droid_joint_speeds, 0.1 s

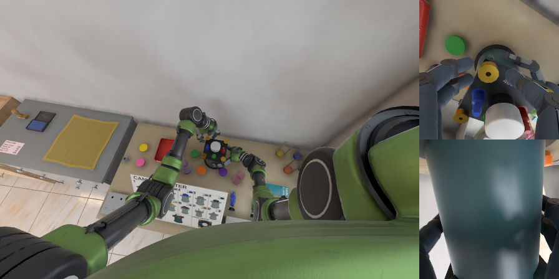R joints 24 -6 58 -74 56 -48, 444 -139 76, 33 92 -21, -94 34 0, 99, tips 0 -56 145, 12 60 147, -12 60 147. L joints -32 20 75 35 -76 116, 508 -114 168, 0 0 -100, -5 -100 0, 39, tips 0 29 146, 12 -27 147, -12 -27 147. Torso joints 759. Base. Head -14 63. Camera 92 -15 985, 44 -11 -89, -25 -97 0

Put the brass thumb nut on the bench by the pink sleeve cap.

[0.00, 0.00, 0.00, 0.00, 0.00, 0.00, 0.33, 0.000, 0.000, 0.000, 0.000, 0.000, 0.000, 0.000, 0.000, 0.000, 0.00, 0.00, 0.00, 0.00, 0.00, 0.00, 0.69, 0.000, 0.000, 0.000, 0.000, 0.000, 0.000, 0.000, 0.000, 0.000, 0.000, 0.000, 0.000, 0.00, 0.00, 0.00]
